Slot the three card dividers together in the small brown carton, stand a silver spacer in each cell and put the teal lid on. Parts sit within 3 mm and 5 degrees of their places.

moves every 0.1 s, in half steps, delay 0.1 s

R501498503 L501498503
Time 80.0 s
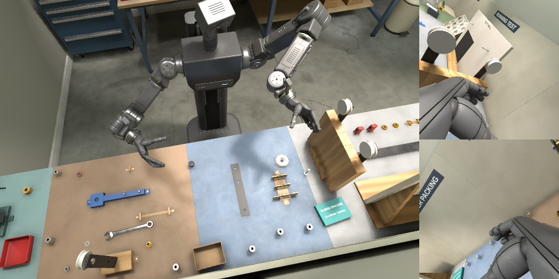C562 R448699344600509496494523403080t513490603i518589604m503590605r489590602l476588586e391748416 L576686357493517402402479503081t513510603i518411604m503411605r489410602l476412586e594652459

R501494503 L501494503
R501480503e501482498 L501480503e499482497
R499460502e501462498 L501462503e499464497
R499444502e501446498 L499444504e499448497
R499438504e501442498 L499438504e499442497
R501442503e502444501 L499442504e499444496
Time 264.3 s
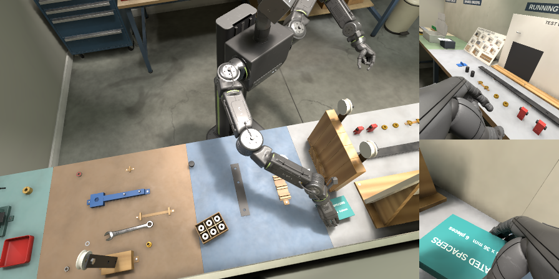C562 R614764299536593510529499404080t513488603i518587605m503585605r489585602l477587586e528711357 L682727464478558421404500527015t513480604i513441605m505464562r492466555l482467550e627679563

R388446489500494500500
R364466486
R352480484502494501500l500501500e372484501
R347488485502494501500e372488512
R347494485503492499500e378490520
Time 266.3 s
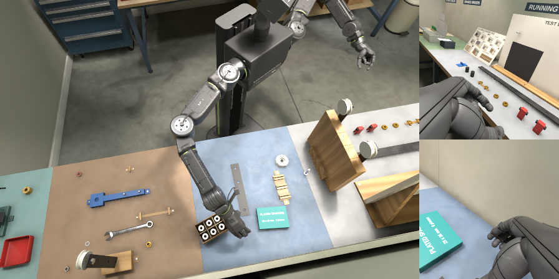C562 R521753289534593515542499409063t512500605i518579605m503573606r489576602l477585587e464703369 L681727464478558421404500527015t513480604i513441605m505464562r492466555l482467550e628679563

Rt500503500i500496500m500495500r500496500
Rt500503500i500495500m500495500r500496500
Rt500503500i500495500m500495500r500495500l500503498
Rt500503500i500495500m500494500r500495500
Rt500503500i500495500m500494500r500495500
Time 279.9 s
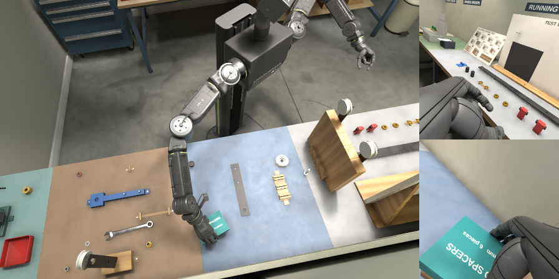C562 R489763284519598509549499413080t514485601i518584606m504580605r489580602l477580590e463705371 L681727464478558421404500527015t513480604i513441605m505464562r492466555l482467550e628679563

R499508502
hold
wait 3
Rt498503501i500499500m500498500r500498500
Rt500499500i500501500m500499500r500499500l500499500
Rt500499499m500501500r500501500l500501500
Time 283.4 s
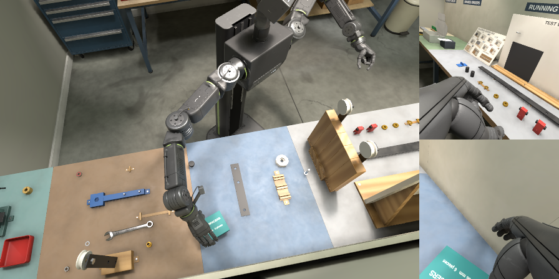C562 R487733282519598509549499413080t513481599i518597600m503598600r489598597l477596580e462699371 L681727464478558421404500527015t513480604i513441605m505464562r492466555l482467550e628679563

hold
hold
R499498502
hold
hold
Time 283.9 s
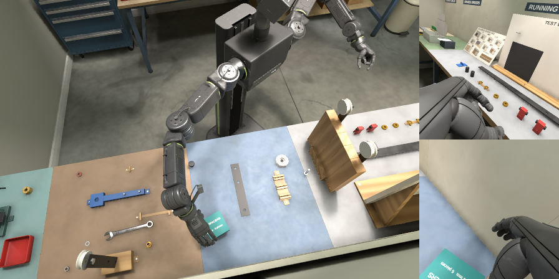C562 R486730282519598510549499413080t513481599i518597600m503598600r489598597l477596580e463699370 L681727464478558421404500527015t513480604i513441605m505464562r492466555l482467550e628679563

hold
hold
hold
hold
hold
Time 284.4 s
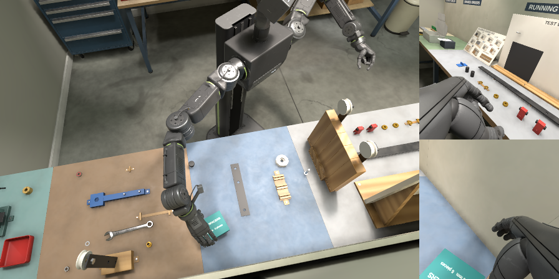C562 R486730282519598510549499413080t513481599i518597600m503598600r489598597l477596580e463699370 L681727464478558421404500527015t513480604i513441605m505464562r492466555l482467550e628679563

done
